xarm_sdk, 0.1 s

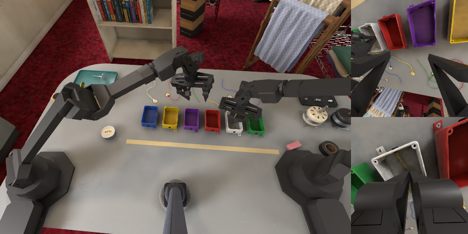R 287 -240 872, 3 1 -100, 37 93 2, 0. L 339 -86 962, -4 -31 -95, 35 89 -31, 66. Camera -91 0 1504, 53 0 -85, -1 -100 0
right.set_servo_cartesian([287.0, -240.4, 872.2, 179.0, 1.5, 158.3])
right.set_gripper_position(0)
left.set_servo_cartesian([339.0, -86.4, 961.6, -162.2, 3.9, 159.9])
left.set_gripper_position(850)

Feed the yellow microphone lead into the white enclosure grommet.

right.set_servo_cartesian([285.0, -239.6, 871.8, 179.0, 1.5, 158.4])
left.set_servo_cartesian([339.0, -86.4, 961.7, -162.2, 3.9, 160.0])
